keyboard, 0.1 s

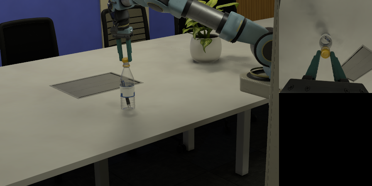R -75 457 1951, 7 99 14, -90 0 45, 31. Camera 689, -1 30 95, 100 3 0

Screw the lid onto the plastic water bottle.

> f2 i1 l1 x31
